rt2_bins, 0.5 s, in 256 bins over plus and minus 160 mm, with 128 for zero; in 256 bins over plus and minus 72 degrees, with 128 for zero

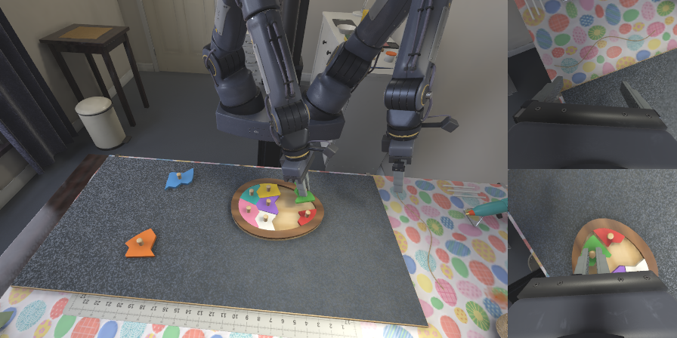R 425 75 82, 12 30 -95, 93 -37 0, 12. L 386 329 134, 16 32 -93, 91 -42 0, 110. Base. Camera 870 -42 593, -71 -4 -71, -8 100 3

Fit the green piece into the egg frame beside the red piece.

0 128 132 125 128 128 128 255 128 128 128 128 128 128 0 128 128 128
